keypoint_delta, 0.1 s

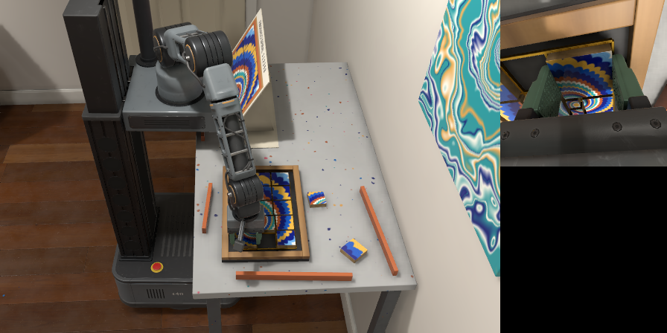R 2 1155 867, 0 100 1, -100 0 -3, 57. Base. Camera 2007, 1 71 70, 100 -1 0

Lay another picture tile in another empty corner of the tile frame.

R500501500515500500485500499 B500500500
